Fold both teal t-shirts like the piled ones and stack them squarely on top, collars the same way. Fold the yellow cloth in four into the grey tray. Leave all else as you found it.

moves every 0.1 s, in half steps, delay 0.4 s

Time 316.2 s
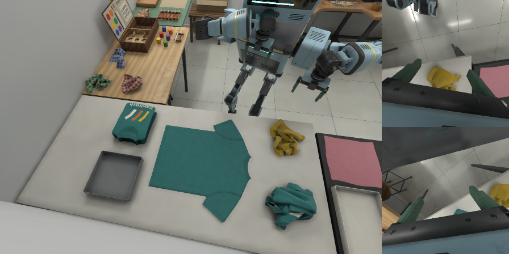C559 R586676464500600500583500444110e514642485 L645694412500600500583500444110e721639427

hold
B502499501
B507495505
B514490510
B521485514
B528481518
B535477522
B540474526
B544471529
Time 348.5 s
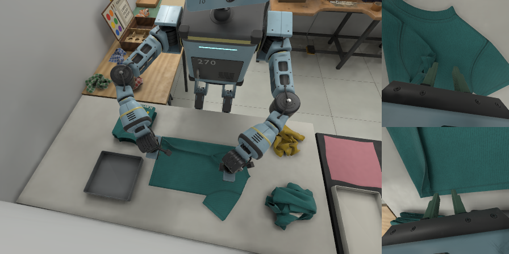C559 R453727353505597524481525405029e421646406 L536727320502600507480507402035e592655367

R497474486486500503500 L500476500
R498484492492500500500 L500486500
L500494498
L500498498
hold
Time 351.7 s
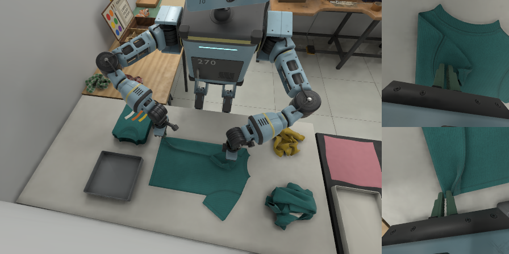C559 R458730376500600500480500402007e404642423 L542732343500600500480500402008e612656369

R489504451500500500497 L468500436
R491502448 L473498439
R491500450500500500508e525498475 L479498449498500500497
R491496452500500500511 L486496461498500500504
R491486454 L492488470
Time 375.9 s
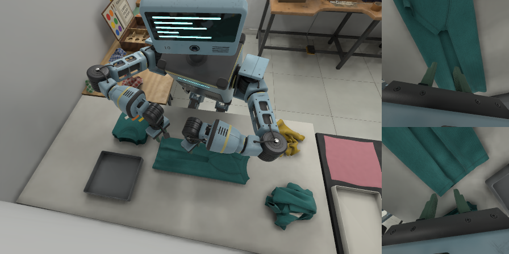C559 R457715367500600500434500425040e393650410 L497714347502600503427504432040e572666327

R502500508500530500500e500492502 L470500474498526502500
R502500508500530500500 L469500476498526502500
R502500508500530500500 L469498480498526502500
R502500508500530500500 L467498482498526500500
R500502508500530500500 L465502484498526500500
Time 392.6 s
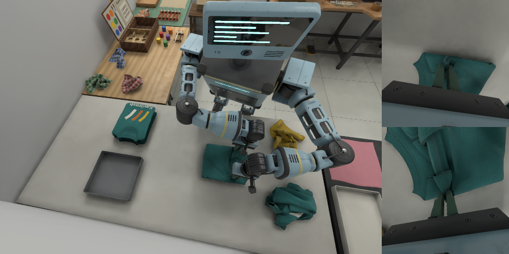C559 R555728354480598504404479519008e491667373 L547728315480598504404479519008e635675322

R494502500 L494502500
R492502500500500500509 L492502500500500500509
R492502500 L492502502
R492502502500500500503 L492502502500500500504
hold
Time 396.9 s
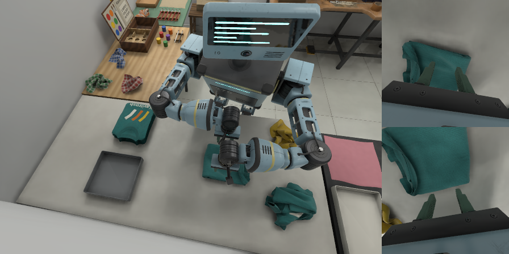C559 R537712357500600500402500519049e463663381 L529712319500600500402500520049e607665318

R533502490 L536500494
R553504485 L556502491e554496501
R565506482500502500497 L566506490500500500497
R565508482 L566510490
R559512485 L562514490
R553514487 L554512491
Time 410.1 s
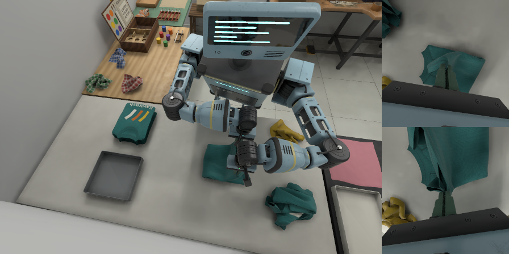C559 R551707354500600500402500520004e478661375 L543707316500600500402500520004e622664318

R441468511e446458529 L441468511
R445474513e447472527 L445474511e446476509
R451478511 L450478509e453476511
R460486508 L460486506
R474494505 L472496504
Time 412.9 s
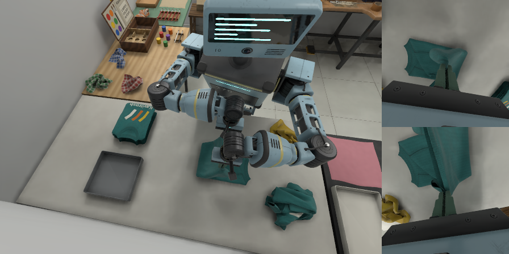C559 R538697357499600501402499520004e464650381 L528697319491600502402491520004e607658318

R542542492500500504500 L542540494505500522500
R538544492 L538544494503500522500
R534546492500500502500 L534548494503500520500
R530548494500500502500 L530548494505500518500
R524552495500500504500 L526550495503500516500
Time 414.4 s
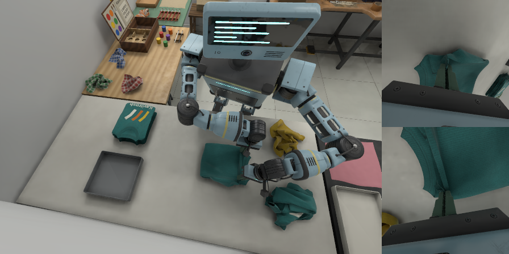C559 R562728352492600502402491520004e492669373 L551728314454588509413453517004e651680329

R496486500 L492474502497500490500
R494478500 L488458503497500484500
R494476502 L486450503497500480500
R494476502 L486450503497500480500
R492478502 L486458503497500482500
R494482502 L488470503497500484500
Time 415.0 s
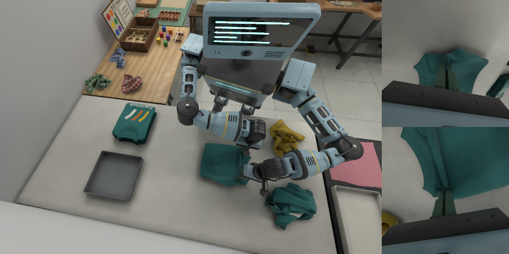C559 R562727352492600502402491520004e492668373 L550726314457590508412456518004e649680328

R494486502 L490480503497498486500
R496488504 L492486508499494488500
R496490508 L493488514499490490500
R497492510 L495492522502484492500e486486495
R497494512 L498494528504480492500
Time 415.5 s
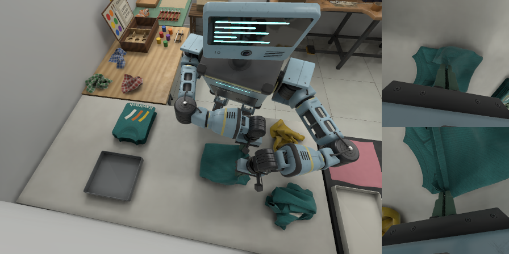C559 R560721353492600502402491520004e490665373 L547714315473596506406472519004e638673322

R499494512 L500496530504478494500
R499496512 L502498530504478494500
R500498508 L501500526502482496500
R500500506 L499500520498486496500
hold
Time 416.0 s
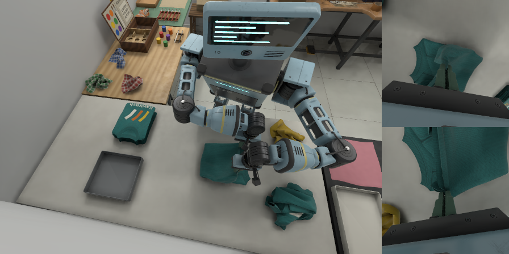C559 R559719355492600501402492521004e488664373 L545711320481598504402480508004e633670320

L498502508
L498502506
hold
hold
hold
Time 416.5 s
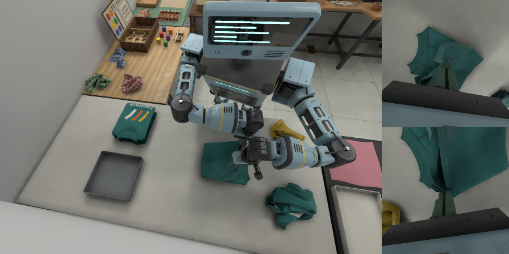C559 R559718357493600498403494522004e486663374 L546711324482598506402482494004e633670320

hold
R502500498 L498502506494500496500
R502500502 L498506504494506496500
R502502506 L500512504492512498500
R505502510 L502520502490518499500
R507500510 L506526500490522501500
R506500508 L508528498492522504500
R506504506 L510526495494518506500
R506508502 L512528493498512508500
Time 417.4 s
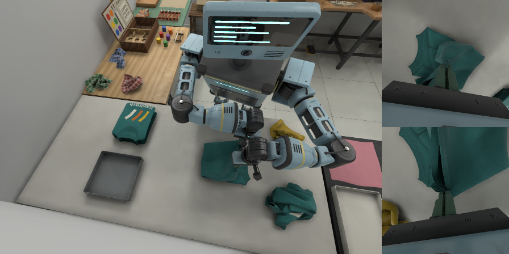C559 R559719359493600500403493521004e486664374 L546712324482598506402482500004e633671320

R506512496 L511528489499508510500
R506516492 L511528485501506512500
R505518488 L511528483501504512500
R505518482 L511524477503502514500
R503516478 L511518473503500514500
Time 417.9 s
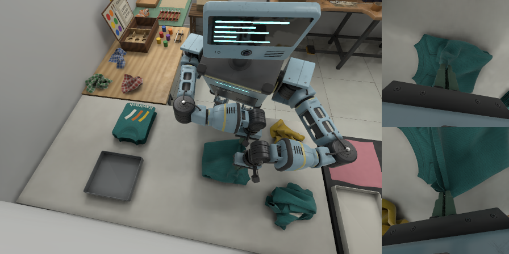C559 R561720360492600502402491520004e489664373 L549719323478597504404478517004e637674322

R501516474 L508512467501500514500
R498516472 L504510464501500512500
R499516478 L502510472503500512500
R501514488 L503512486503500512500
R504512498 L502510500501498510500
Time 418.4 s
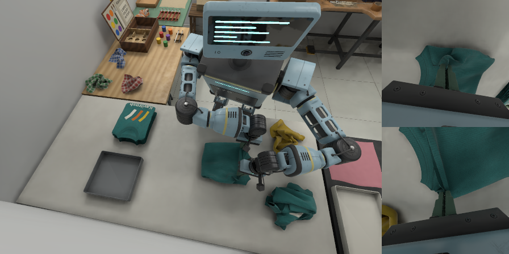C559 R562724355492600502402491520004e491667373 L551726318467594507408466519004e646678326

R502510504 L500508508500500506500e512498505
R500506504 L500504506
hold
hold
hold
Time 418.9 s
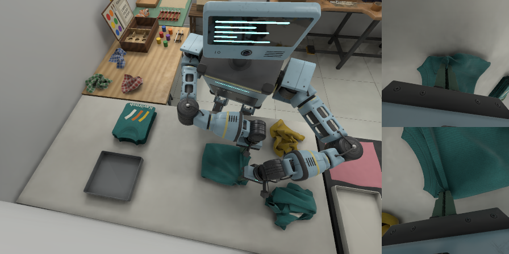C559 R562728352492600502402491520004e492669373 L552728313458590508412457518004e650680329

hold
R502502500 L506502502
R502502500500500500510e500516502 L512502501500500500510
R502500500500500500504 L510500501500500502504
R500498500500500500503 L504498502500500502503
L500498500
R500498500500500500514 L500496498500500500507
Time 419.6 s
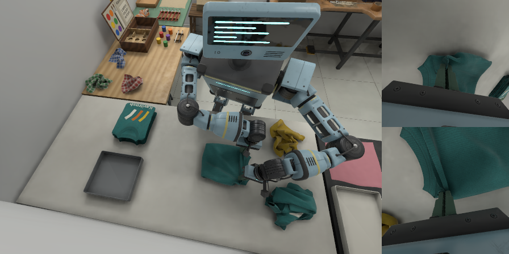C559 R562729352492600502402491520005e492669373 L553729314458590509412457518005e651680329

hold
R500498500500500500503 L500498500500500500503
hold
R502500500500500498500 L502498500500500498500
R512500497497500490500 L514498497500500492500
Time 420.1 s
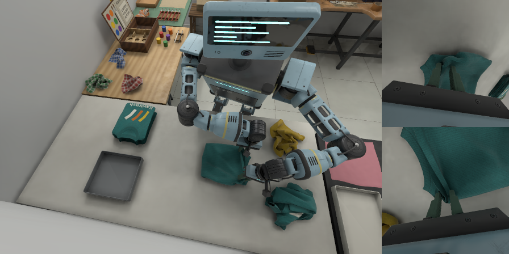C559 R562728352492600502402491520021e492671373 L554728314457590509412456518021e653679330

R522500497495500482500 L526500495497500486500
R526498495495500476500 L534498494495500478500
R526494495497500476505 L534492494494500472505
R516474497497500484500 L520474497494500468500
R504454500498500494512 L506456500494500468507
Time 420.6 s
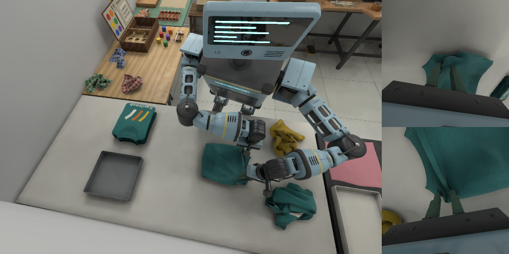C559 R564728352497600501402497520024e492671373 L556728313460591508410460518024e653679330

R496444500 L498448500494500472500
R492450502500500500517 L494454500497500478505
R484466503 L488468503499500486500
R476484505502500502504 L478484505499500490505
R466492506 L466492506498500492500
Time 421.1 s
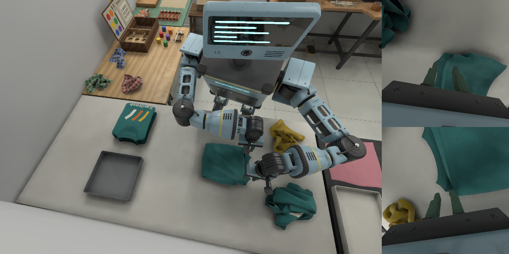C559 R568721351510599498403511520027e488672374 L561721313485599502403485520035e647674326

R458492508500500504504 L456494506498500494504e451490485
R449494511500500506500 L446494509500500494500e439486483
R441496513502500506504 L437494512500500496504
R433496514502500506500 L429496514500500498500
R427496514502500506500 L421498515500500498500
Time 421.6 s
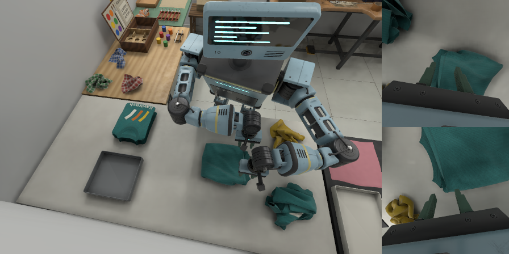C559 R562714352509600498402510520049e483668374 L556714314496600500402496520049e636670321

R427498514502500506500 L421498515
R433498514502500506504 L429498514498500498503
R447498511500500506500 L444500509
R462500506500500504500 L460500506
R480500503 L478500503
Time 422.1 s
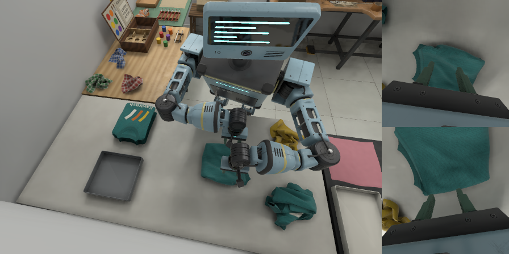C559 R544713356504600499402504520053e470666378 L537713318500600501402500520053e616669318

hold
hold
hold
hold
R486504503500500496500 L486502505500500496500
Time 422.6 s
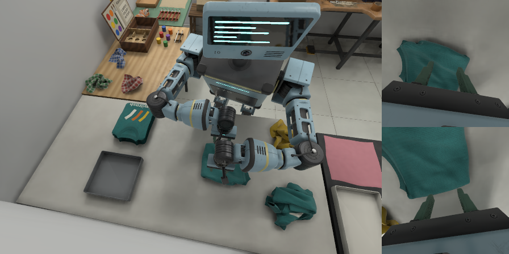C559 R533713358501600500402501520057e460666383 L525713320501600500402501520056e602668318

R470508508500500492497 L472506508500500492500
R453514513497500488500 L457512512497500488500
R445520515497500486500 L449520513497500486500
R449528513497500486500 L453526513497500486500e431494518
R459532510497500490500 L461530510497500490500e443498517
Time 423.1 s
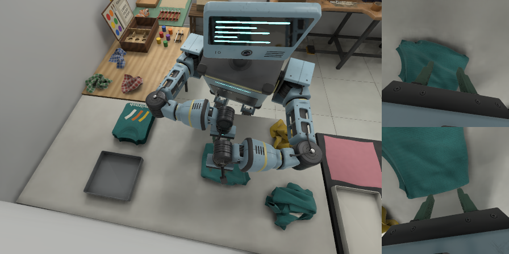C559 R532714358502600500402503520057e458666383 L524714320502600500402502520056e601668319

R470536508 L470534506498500494500e461514516
R478540505500500498500 L480540505e475520511
R484546503 L486544503
R488544503 L490544501
R494536500 L494536500
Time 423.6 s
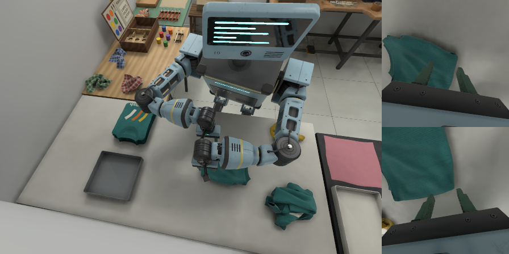C559 R519720362513599497403514520054e443674395 L512720324513599498403513520056e584668323

R498528500 L498528502
R500518500 L500516500
R500510500 L500510500
R500508500 L500510500
R500510500 L500512500
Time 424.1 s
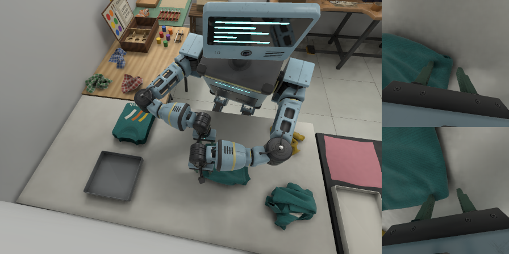C559 R516731362514599497403514520054e440680400 L509731324514599498403514520056e579674325

R500512500 L500512500500500500497
R500510500 L500510500
R500508500 L500508500
R500508500500500500494 L500508500500500500494
R506506498 L506508500
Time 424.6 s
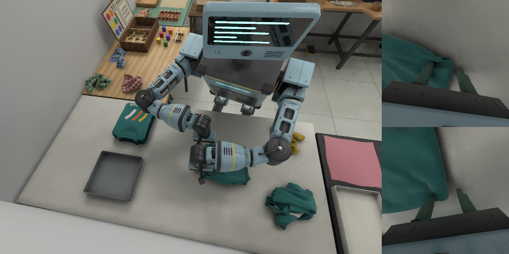C559 R516734362514599497403514520054e440682400 L509734324514599497403514520056e579676326

R512506497502500500489 L510506497500500502493
R514504497 L512506497
R510504497500500500493 L510504497500500500493
R508504498 L510504497
R506504500500500502492 L508506498502500500493
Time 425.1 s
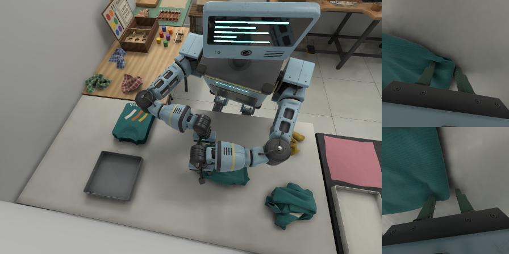C559 R517735362514599497403515520042e440682400 L510734324514599497403515520042e579676326

R508504498 L510506497
R506504498502500502493 L510504497500500502492
R506504498 L510504497
R506506500500500500492 L508506498500500500493
R508504500500500500500 L508506498
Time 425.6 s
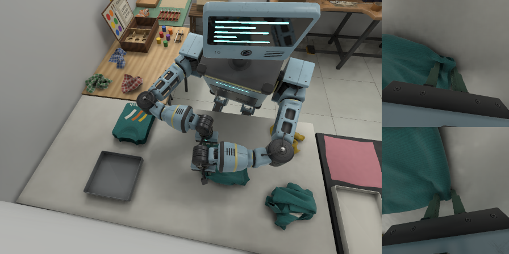C559 R519734362514599497403514520027e442683398 L512734324514599497403514520028e582676325

R508504500502500500493 L508506498500500500492
R506504500502500500493 L508506496500500500492
R502506500500500500495 L506506496500500500495
R500506500500500500495 L502506498500500500495
hold
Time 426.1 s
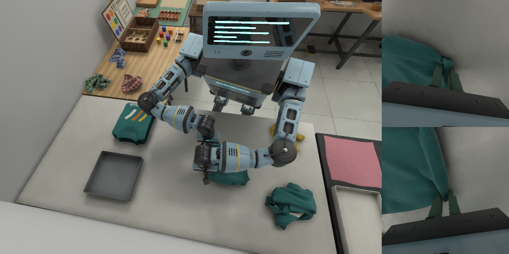C559 R521734361514599497403514520010e443683397 L514734324514599497403514520011e584676324

hold
hold
L502506498
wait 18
R504490502502500504500 L504490498500500502500
R506470502502500508500e515470479 L504472498502500506500
R510448499505500512500 L506450498503500512500
R514430499505500514500 L510434497503500516500
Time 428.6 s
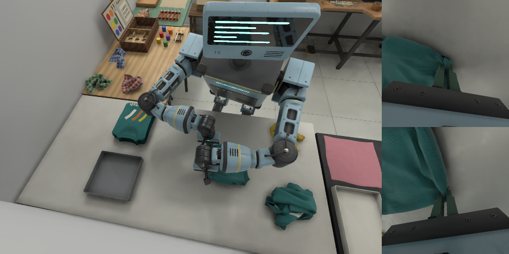C559 R522734361514599496403515520008e444683397 L514734324513599497403514520007e585676323

R518424499503500516500 L512426497503500516500e539466486
R518424497503500518500 L514426497503500516500
R520426497505500518500e546432465 L516426497503500516500
R522426497505500516500e548412471 L520428497505500518500
R524426497503500518500e551392479 L522426497505500518500
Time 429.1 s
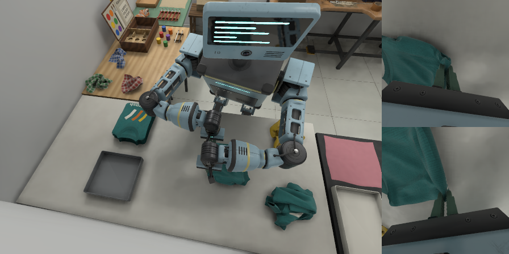C559 R524722361505600499402505520008e448675391 L516722323504600499402504520007e590673321

R524426497503498518500e555386489 L524428497503500518500e526490497
R526426497503498518500e562398494 L526428495503500518500e548478497
R526426495503500518500e562408500 L528428492503498518500
R528426494505498520500e569408508 L532426492503496520500
R528424494503496520500e575408516 L532424494503496520500
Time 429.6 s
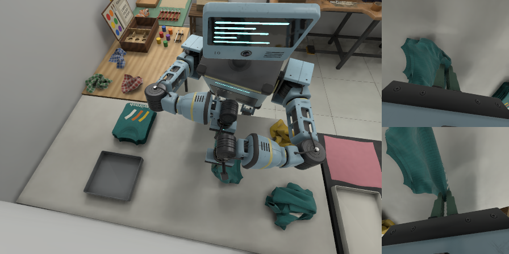C559 R529702360488599502403488520007e460653383 L521702322488599502403488520007e602665318

R526426493503494520500e569430516 L532428492503494520500
R520432493503492518500 L530434492505492518500
R510442493503488516500 L528442490503488516500
R500450494501486516500 L525450489501486514500
R490454495501480516500 L524454491501480514500
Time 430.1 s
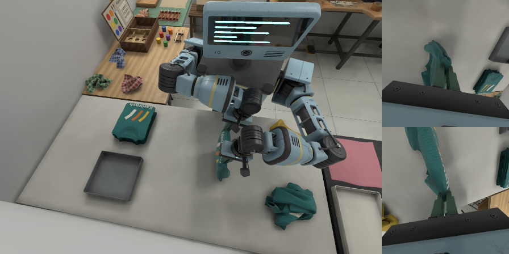C559 R536682358471595505406470517007e478627384 L529682320471596504406470517007e616659318

R485456491499472516500e513466521 L524456491501474516500
R479462487499468516500e510458528 L521462489499468516500
R477468487499468514500e497468524 L519468489499466514500
R475476487499468512500 L516478491501468512500
R475486485499468512500 L514488493501468510500
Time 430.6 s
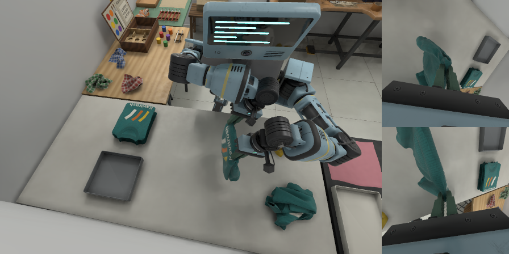C559 R537667356457590501410457502007e489618386 L536667318457590501410457503007e626656319

R475492483498468508500 L514492495498468508500
R475494481498468506500 L514494497498468506500
R473496480498468504500 L512496497498468504500
R471496478498468504500 L510498497498468502500e508482506
R469498478498468504500 L510498497498468502500e504482504
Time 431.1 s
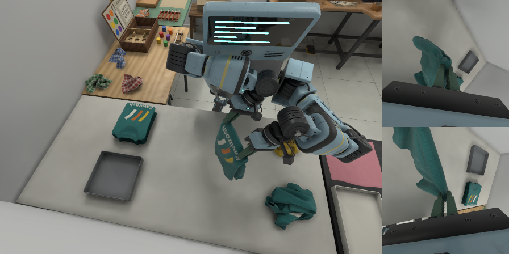C559 R531661352448584485419446477007e488611391 L541661315448584485419446477007e635655321

R469498476498468502500 L510498497498468502500
R468498474498468502500 L506500498498468502500
R470498474498468504500 L504500498498468502500
R472500474498468504500 L502500500500468502500
R474500471500468504500 L502500500500468502500
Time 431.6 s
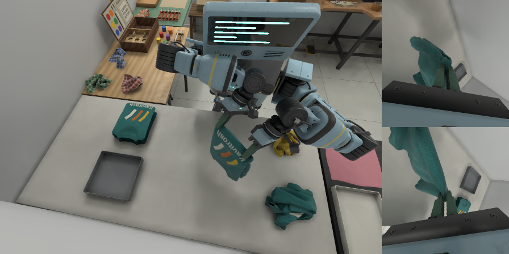C559 R523660347453582468431443455007e479612393 L544659314452582468431443455007e638652322

R474500469500470504500e458522504 L502502500500468502500
R474500467500470504500e458526504 L500500500500468502500
R474500465500468502500 L498500500500468502500
R474500465498468502500 L498500500498468500500e478468501
R474498463498468500500 L498500500498468500500e480454507
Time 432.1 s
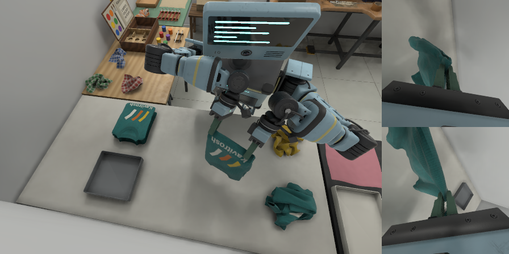C559 R515659339462581455449441437007e467615396 L545659314462581455449441437007e634649322

R476500463498468500500 L496500502498468500500e478454507
R478500465498472500500 L496500502498470500500e474460507
R482500469498476500500 L496500500498474498500e476460509
R487498475498480500500 L498500500500480498500e482466509
R491498482498486500500 L498500502500486500500
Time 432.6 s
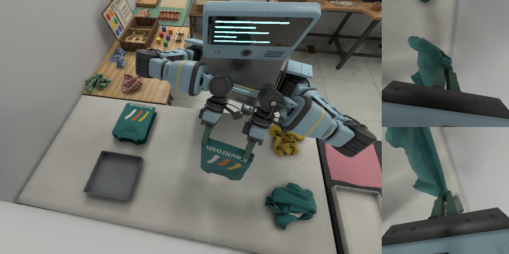C559 R509659329477580445470440426007e456621398 L544659314476580444470440426007e628641322

R493500490 Le494488504
L500502500500498498500
hold
hold
L502500500500500500500
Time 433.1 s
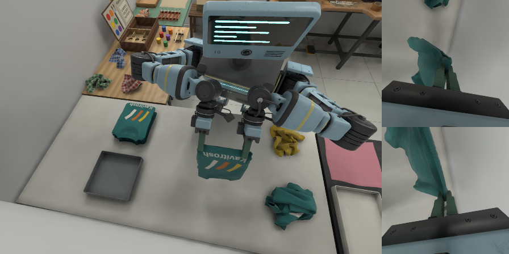C559 R505659323487579440485439422007e450626400 L543659315487579440485439423007e622632324

hold
hold
hold
hold
hold
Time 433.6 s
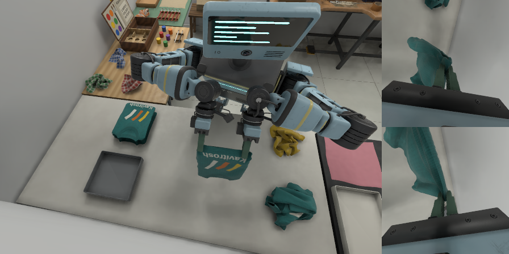C559 R505660322488579440485439422007e449627400 L543659315488579440485438423007e622631324

hold
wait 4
B500498497
B501493491
B502487485
B503481480
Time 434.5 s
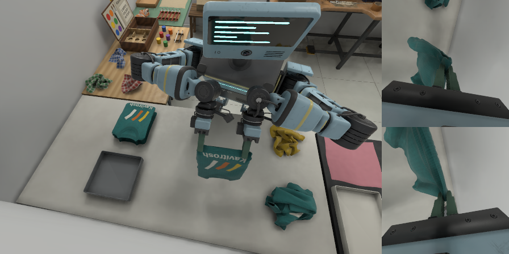C559 R505660322488579440485439422007e449627400 L543659315488579440485438423007e622631324

B503477475
B504473470
B504470466
B504467463
B504465461
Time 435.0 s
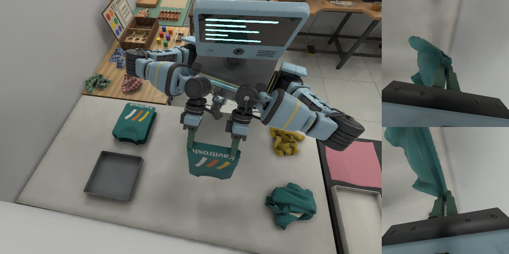C559 R493660327484579441481439423007e443626406 L531660318485579440481438424007e612631324

B505464460
R500498502 B505463459
B505463459
B504464460
B504466462
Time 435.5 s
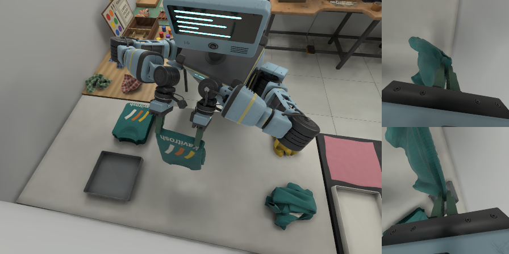C559 R461660344477579443471439427007e423627428 L497660330477579443471439427007e580631324

B504469464
B504472467
R500500500500500500500 B503475472
B503479477
B502484482
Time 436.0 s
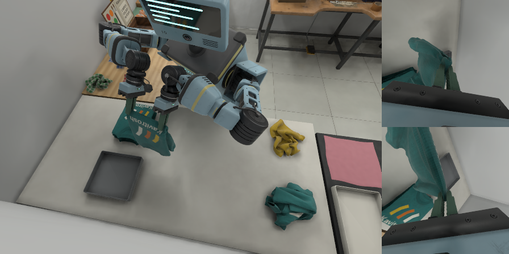C559 R429659368468579447460439432007e403626457 L462659348469579447460438432007e543631330

B502489488
B501494494
hold
hold
hold
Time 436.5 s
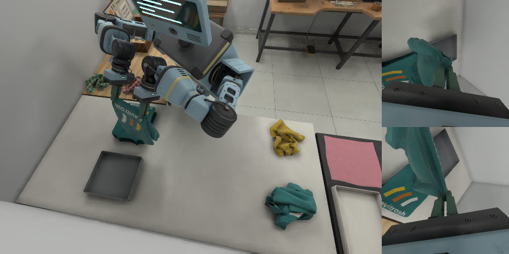C559 R411659385464579450454439436007e393627477 L443659362464579450454438436007e520631337

hold
R498500500
hold
hold
R500500500500500500500 L500500500500500500500
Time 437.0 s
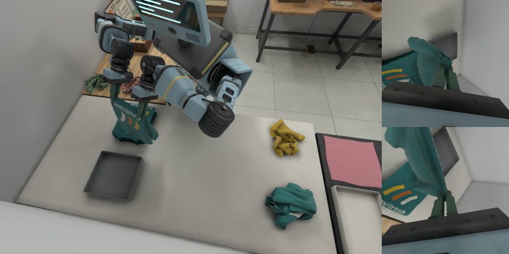C559 R411659386464579451454439436007e392627480 L442659363464579450454438436007e517631338

hold
hold
hold
hold
hold
